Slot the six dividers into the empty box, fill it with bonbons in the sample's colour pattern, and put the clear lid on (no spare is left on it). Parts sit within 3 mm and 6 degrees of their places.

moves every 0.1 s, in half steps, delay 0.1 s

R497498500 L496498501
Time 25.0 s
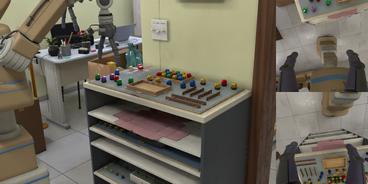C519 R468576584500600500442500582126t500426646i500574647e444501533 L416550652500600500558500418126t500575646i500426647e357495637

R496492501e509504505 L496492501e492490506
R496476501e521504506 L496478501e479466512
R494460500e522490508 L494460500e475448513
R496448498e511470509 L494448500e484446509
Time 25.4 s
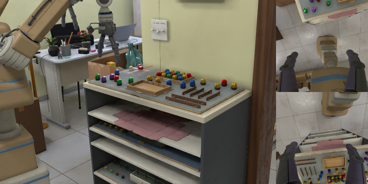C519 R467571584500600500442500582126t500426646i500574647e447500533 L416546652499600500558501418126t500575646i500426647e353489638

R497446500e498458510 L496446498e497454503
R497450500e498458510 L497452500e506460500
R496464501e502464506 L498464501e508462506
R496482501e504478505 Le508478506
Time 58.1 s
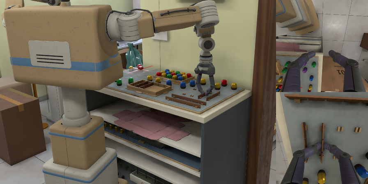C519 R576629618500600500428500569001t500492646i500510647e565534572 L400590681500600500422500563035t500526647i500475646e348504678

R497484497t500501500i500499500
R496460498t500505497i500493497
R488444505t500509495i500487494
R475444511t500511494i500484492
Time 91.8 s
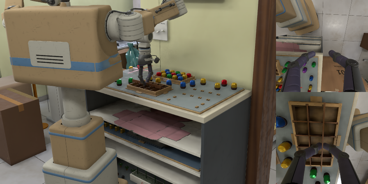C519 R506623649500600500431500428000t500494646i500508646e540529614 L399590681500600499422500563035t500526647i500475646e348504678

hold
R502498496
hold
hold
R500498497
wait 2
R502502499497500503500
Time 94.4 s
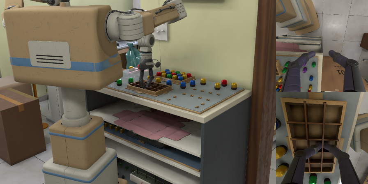C519 R507629649497600497431496428001t500493646i500510647e540533615 L399590681500600499422500563035t500526647i500475646e348504678

Rt500483500i500513500
Rt500483500i500508500
Rt500487501
Rt500492501
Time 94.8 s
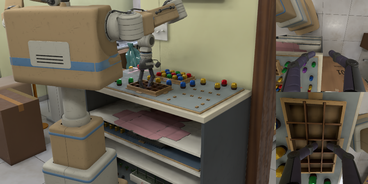C519 R507629649497600497431496428027t500477645i500520646e540533615 L399590681500600499422500563035t500526647i500475646e348504678

Rt500499500i500496499
Rt500506499i500490497
Rt500511498i500485495
R500486497t500510498
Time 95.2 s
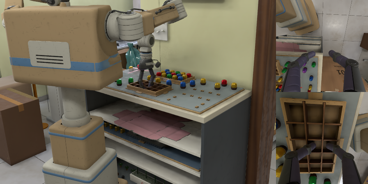C519 R507629649498600497431496428018t500479644i500514645e540533615 L399590681500600499422500563035t500526647i500475646e348504678

R499464498t500497502i500510503
R501450504501504502500i500515504
R502454514501510502500
R504468530503520500500i500505501
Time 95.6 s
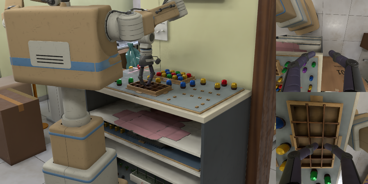C519 R507622650497600498429496429023t500480646i500519646e540529614 L399590681500600500422500563035t500526647i500475646e348504678

R507478546506530500500
R511486553506534500500i500499500
R512492558508538501500
R509496558508538501500
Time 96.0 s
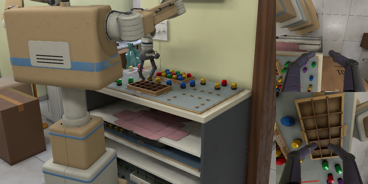C519 R509618660496600502416498446026t500479646i500521647e537529616 L399590681500600499422500563035t500526647i500475646e348504678

R509496558508538501500
R511496559508538501500
R511496559508538501500
R511496559508538501500
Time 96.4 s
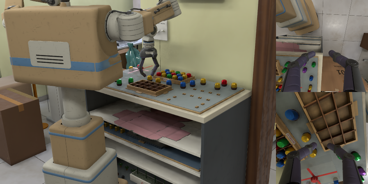C519 R511618673497600508404499471026t500479646i500521647e531531621 L399590681500600500422500563035t500526647i500475646e348504678

R509496555507536499500
R508498543507530499500
R506498532507522499500
R504496517504514499500
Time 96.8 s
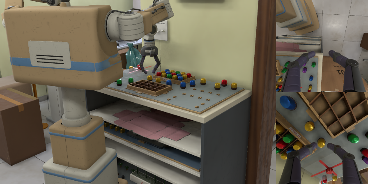C519 R513618684499599513400500494026t500479646i500521647e525533625 L399590681500600500422500563035t500526647i500475646e348504678

R502496506
hold
hold
hold
hold
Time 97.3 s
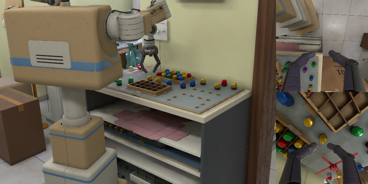C519 R513618686500599514400500498026t500479646i500521647e523533625 L399590681500600499422500563035t500526647i500475646e348504678

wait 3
R499516496t500495500i500504500
R497532497
R497536497t500497500i500504500
R497528497
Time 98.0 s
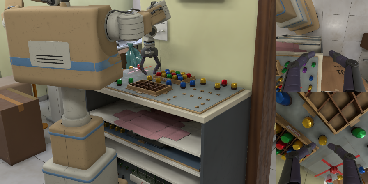C519 R513622686500599514400500498033t500474646i500524647e523537626 L399590681500600499422500563035t500526647i500475646e348504678

R500516494
R500504494
hold
hold
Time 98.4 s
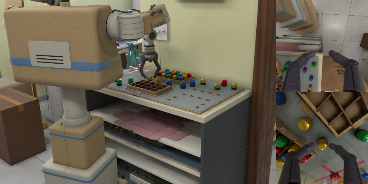C519 R513626686500599514400500498035t500474646i500526647e523538626 L399590681500600499422500563035t500526647i500475646e348504678

Rt500505500i500495500
hold
Rt500505500i500495500
Rt500505500i500495500
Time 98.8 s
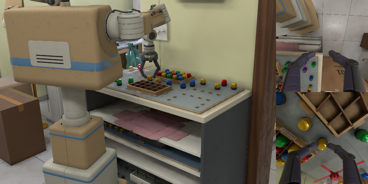C519 R513626686500599514400500498026t500479646i500522647e523538626 L399590681500600499422500563035t500526647i500475646e348504678

Rt500502500i500499500
Rt500503499i500495498
R500494497t500504498i500493497
R500474494t500505498i500492497
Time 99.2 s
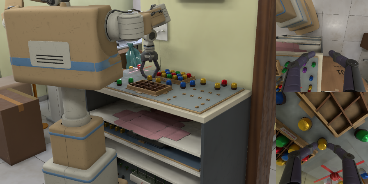C519 R513625686500599514400500498023t500480646i500520646e523538626 L399590681500600499422500563035t500526647i500475646e348504678

R499452490i500493498
R497444471e526456484
R494450450e546462471
R492468423e559470461
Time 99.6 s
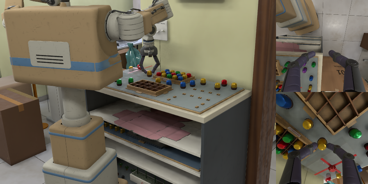C519 R512616682500599514400500498022t500480646i500520646e529531622 L399590681500600499422500563035t500526647i500475646e348504678

R491486411e560480457
R491498418e547486463
R492498441e528494477
R496500467498500501500e515500487
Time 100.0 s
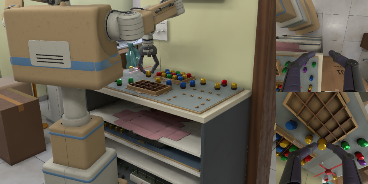C519 R510614666500599515400500498022t500480646i500520646e539527615 L400590681500600499422500563035t500526647i500475646e348504678

Re503500497
hold
hold
R497516497
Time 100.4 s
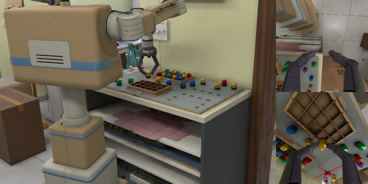C519 R510614665500599514400500498022t500480646i500520646e539527614 L399590681500600499422500563035t500526647i500475646e348504678

R497534497
R499540496
R500532497
R500526497
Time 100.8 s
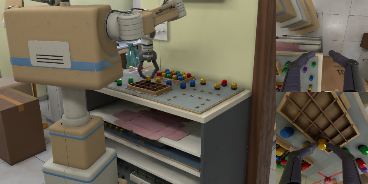C519 R510622665500599514400500498022t500480646i500520646e539532615 L400590681500600499422500563035t500526647i500475646e348504678

R500518497
R500508497
hold
hold
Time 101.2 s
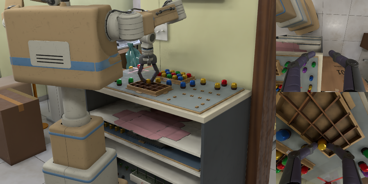C519 R510625665500599514400500498022t500481646i500520646e539534616 L399590681500600500422500563035t500526647i500475646e348504678

hold
Rt500504499i500495499
Rt500501500i500498500
Rt500499500i500501500
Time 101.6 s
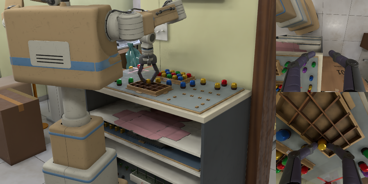C519 R510625665500599514400500498023t500480646i500520646e539534615 L399590681500600499422500563035t500526647i500475646e348504678

Rt500497500i500503500
hold
hold
R500494497
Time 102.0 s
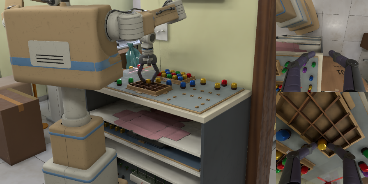C519 R510625665500599514400500498028t500478646i500522646e539534615 L399590681500600499422500563035t500526647i500475646e348504678

R500478497
R502462499t500499500
R512462498
R527474495500502500500t500499500
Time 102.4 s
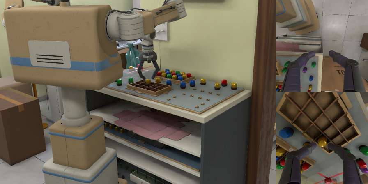C519 R511619665500599514400500498029t500477646i500523646e540531614 L399590681500600499422500563035t500526647i500475646e348504678

R556486492503502500500
R582492491503504500500
R602496490506506500500e541494455
R607498491506506500500e538496455
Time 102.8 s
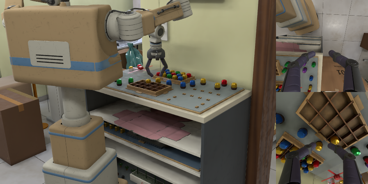C519 R526618664500599516400500501030t500476646i500523646e547529607 L400590681500600499422500563035t500526647i500475646e348504678

R610498488504506499500
R609498490504506499500
R607498491504506499500
R607498491506506498500
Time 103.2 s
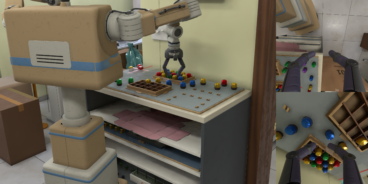C519 R549618663500598519400499505030t500476646i500523646e554530599 L400590681500600500422500563035t500526647i500475646e348504678

R609498490506506498500
R607498488504506499500
R600498492504506499500
R591498494504506499500
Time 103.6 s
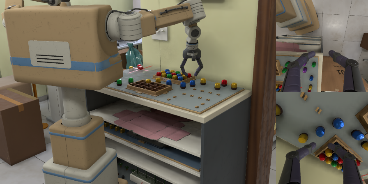C519 R571618662501598522400499509030t500476646i500523646e556532596 L400590681500600500422500563035t500526647i500475646e348504678

R570496493503504497500
R547496494503502497500
R521496498
hold
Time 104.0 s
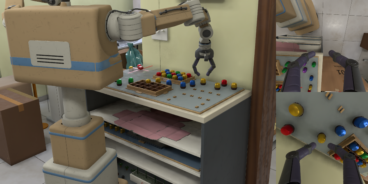C519 R583618661502597524401499511030t500476646i500523646e555534597 L400590681500600500422500563035t500526647i500475646e348504678

hold
hold
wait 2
R493496498
hold
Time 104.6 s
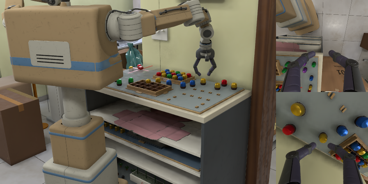C519 R583618661502597524401499511030t500476646i500523646e555534597 L400590681500600500422500563035t500526647i500475646e348504678

hold
hold
R496514498t500498500i500503500
R494530500
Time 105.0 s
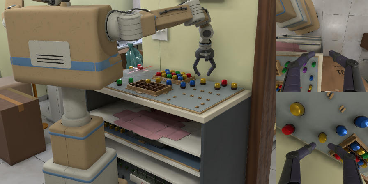C519 R582618661502597524401499511030t500476646i500523646e555534597 L400590681500600500422500563035t500526647i500475646e348504678

R497534500t500498500i500502500
R497526500
R497516497
hold
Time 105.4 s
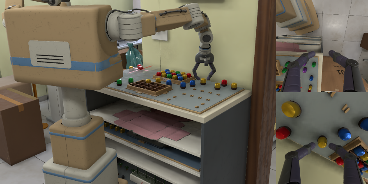C519 R582625662502597524401499511034t500474646i500525646e554538599 L400590681500600500422500563035t500526647i500475646e348504678

hold
hold
Rt500505500i500495500
hold
Rt500505500i500495500
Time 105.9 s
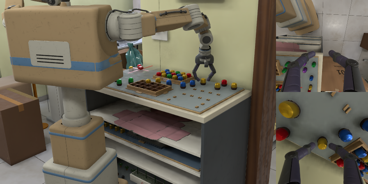C519 R582626662502597524401499511030t500477646i500523646e554538599 L400590681500600500422500563035t500526647i500475646e348504678

Rt500505500i500495500
Rt500505500i500499500
Rt500502499i500496499
Rt500503498i500493497
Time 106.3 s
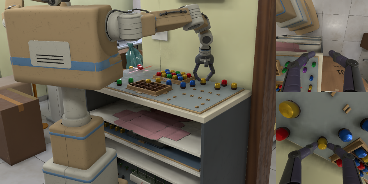C519 R582625662502597524401500511024t500481646i500521647e554538599 L400590681500600500422500563035t500526647i500475646e348504678

hold
R495482497t500505499i500492498
R495458497i500494499
R481442495
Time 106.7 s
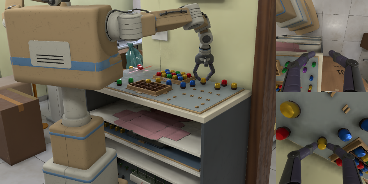C519 R582622662502597524401500511022t500481646i500519646e555536598 L400590681500600500422500563035t500526647i500475646e348504678

R458442491500498500500i500493498e509454477
R429456487500496500500e513462468
R404478482500494500500
R388492482500494500500
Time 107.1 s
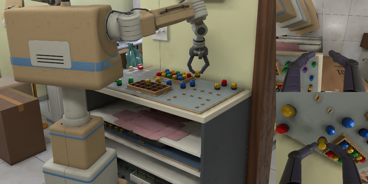C519 R569614660502597525400500509022t500481646i500520646e558529591 L400590681500600500422500563035t500526647i500475646e348504678

R381498480498492501500
R380498481498492501500
R380500481498492501500
R385500482498492501500e488494523
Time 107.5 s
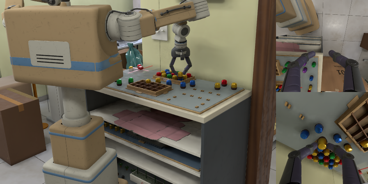C519 R545614656502597525400501504022t500481646i500519646e559529589 L400590681500600499422500563035t500526647i500475646e348504678

R388500482498492501500e481492534
R405498483500494503500
R427498488500494503500
R455498490
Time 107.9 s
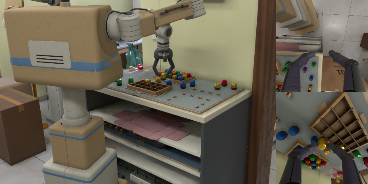C519 R526614653500597524400500499022t500481646i500519646e555528595 L400590681500600500422500563035t500526647i500475646e348504678

R481498495
hold
hold
hold
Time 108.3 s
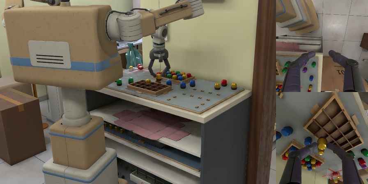C519 R523614652499597524400500498022t500481646i500519646e555528596 L400590681500600500422500563035t500526647i500475646e348504678

hold
hold
R502498499
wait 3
R499514498
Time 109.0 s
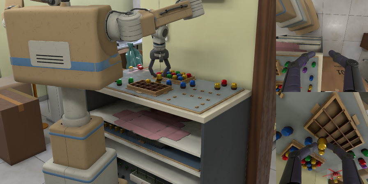C519 R524615652499597524400500498022t500481646i500519646e555528596 L400590681500600500422500563035t500526647i500475646e348504678

R499532498
R499538498
R499534498502500499500
R500526497
